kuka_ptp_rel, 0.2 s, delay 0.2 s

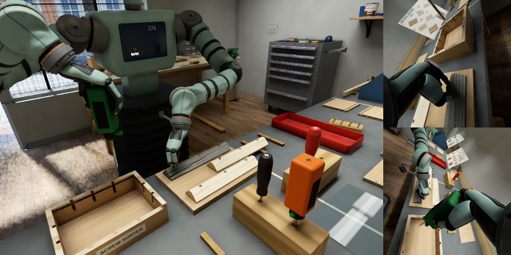R joints 33 66 -9 110 125 -99 13, 428 -280 1082, -8 4 -100, 54 84 -1, 36, tips 22 16 104, 16 65 105, 3 64 105. L joints 56 16 -72 89 50 -67 58, 419 -106 852, -1 0 -100, -68 74 0, 0, tips 15 -31 90, 16 -45 91, 5 -37 57. Torso joints 310. Base. Camera 933 -387 1251, -75 51 -43, 58 81 -5

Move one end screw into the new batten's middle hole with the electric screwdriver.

R: GRIP(21.1)
L: PTP_REL {A1 0.04, A2 -0.11, A3 0.01, A4 -0.06, A5 0.02, A6 -0.08, A7 0.05}
